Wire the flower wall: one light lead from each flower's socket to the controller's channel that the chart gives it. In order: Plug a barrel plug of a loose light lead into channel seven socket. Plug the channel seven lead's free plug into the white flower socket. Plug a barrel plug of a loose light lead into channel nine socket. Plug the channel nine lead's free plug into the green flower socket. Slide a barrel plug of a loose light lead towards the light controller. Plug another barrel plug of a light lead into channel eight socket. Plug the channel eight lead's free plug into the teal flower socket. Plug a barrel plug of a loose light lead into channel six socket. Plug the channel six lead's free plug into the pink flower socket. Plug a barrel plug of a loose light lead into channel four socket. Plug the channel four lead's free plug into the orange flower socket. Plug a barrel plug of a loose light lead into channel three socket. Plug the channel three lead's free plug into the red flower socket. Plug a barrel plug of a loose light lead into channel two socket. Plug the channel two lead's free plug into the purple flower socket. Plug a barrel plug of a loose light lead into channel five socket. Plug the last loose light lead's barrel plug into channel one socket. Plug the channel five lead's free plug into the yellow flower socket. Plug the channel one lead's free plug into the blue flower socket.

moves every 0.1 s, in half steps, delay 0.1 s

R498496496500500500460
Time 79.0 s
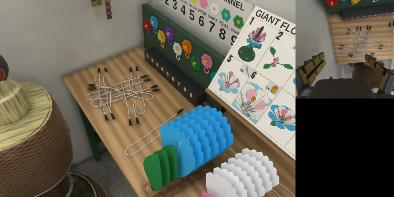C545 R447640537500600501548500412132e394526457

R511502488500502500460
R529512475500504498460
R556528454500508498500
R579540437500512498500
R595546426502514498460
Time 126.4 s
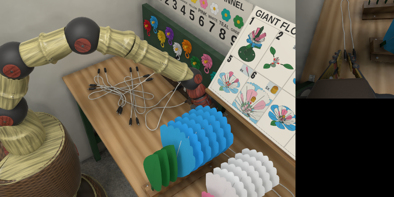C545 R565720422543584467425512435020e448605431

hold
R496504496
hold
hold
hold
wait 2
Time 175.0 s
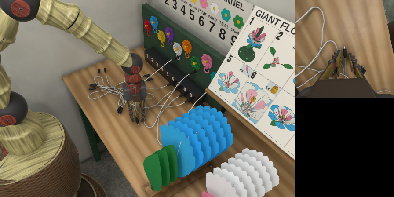C545 R482721453501600495402500479024e411577433

R498504498
hold
R496504498
hold
R496504498498502500476
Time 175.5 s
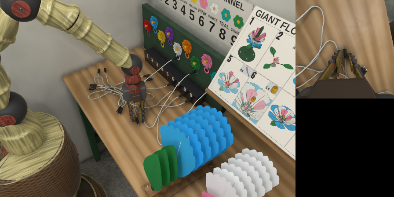C545 R482721453502600495402500478024e411578433

hold
Re504510502
R496504498500500502500
hold
hold
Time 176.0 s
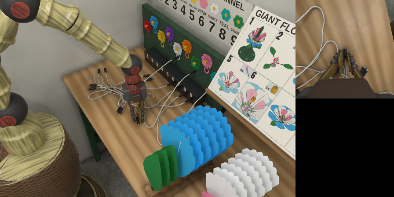C545 R483722453502600495402501479011e410578433

hold
hold
hold
hold
R496478498498498502500
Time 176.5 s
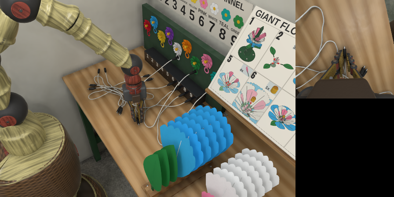C545 R482722453502600495402501479010e411578433

R502454500498492502500
R524426507496466498500
R544416512492438496500
R559420515488418493500
R565434515486412493500
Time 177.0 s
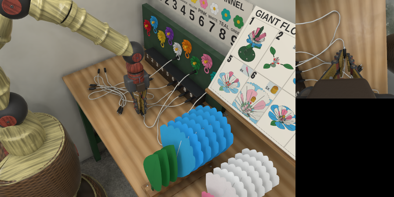C545 R490706455507599491416501445010e406574433

R568446513488410491500
R568448513491408488500
R568446511495408486500
R568446511497408484500
R570448509499410486500
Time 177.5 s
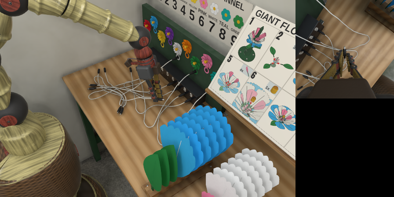C545 R507693459523597496481500402010e405572432

R572452511501412486500
R583454518503414486500
R593458526505420486500
R601466536504438490500
R600480544504458492500
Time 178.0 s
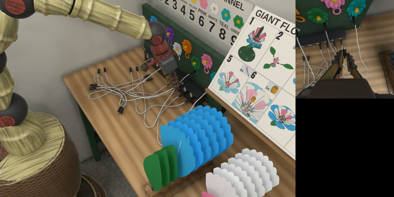C545 R529683464529594516548500412010e415575431

R588492546502478494500
R568498541
R545496530
R525496519
R510496508
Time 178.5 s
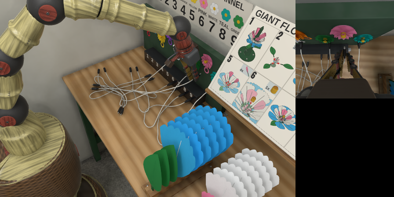C545 R545682473530593520556500417010e428582435

hold
hold
hold
hold
R510496508500500500506
R521496515
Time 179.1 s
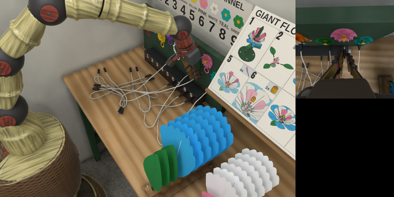C545 R545682474530593520556500417010e429582435

R523496515
R518498511
R512496507
R508494506502500498500
R504494504508500490500
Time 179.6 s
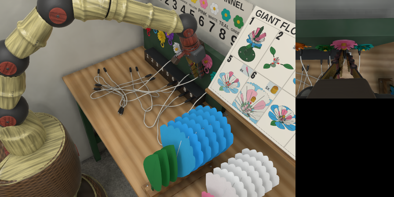C545 R550682477530593520556500417011e433585437

R502492502515500479500
R498486500517500473500
R498482500517500473500
R498486500513500479500
R500492500511500484500
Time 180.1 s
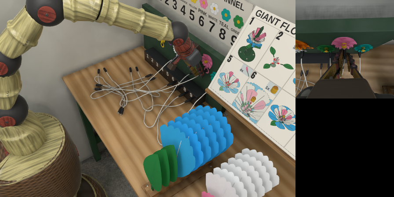C545 R550681477545584531556500417011e425581433

R500492500506500490500
hold
R500494500
hold
hold
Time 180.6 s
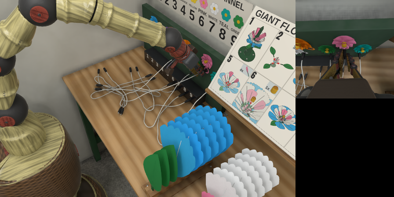C545 R550681477549580534556500417011e423581432

R500496500500500500490
hold
hold
hold
hold
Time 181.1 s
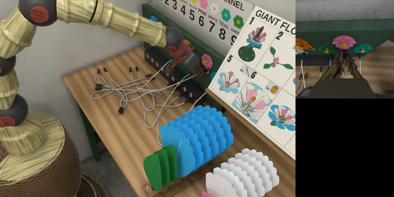C545 R550681477549580533556500417011e423581432

hold
hold
hold
R506498504502498496500
R512500507502498494500
R516500509
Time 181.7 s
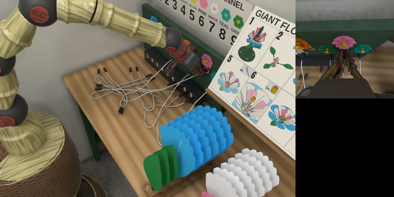C545 R551681477550579535557500418010e424581432

R518500511
R518500511
R510498506
R502498500
R494498496
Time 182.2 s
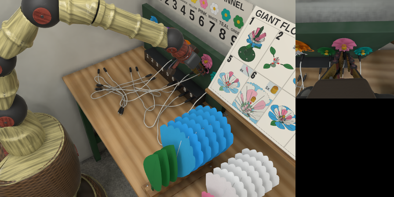C545 R552681478550579535557500418010e425582433

R492498494502500498500
hold
hold
hold
R496494498500500498500
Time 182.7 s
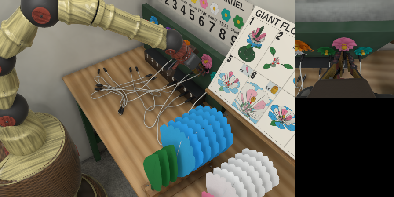C545 R552681478551578535557500418010e424582432

hold
hold
hold
R496494498500500500513
hold
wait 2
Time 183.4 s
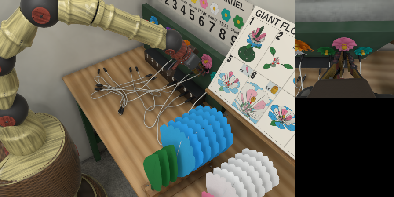C545 R552681478551578535557500418010e423582432

hold
hold
hold
R498500500
R492492496
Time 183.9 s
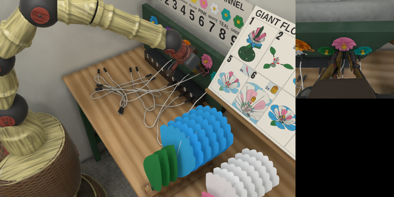C545 R552681478551578535557500418023e423582432

R475478485500500502500
R451464470
R422464451
R400476444
R386494447498502504500
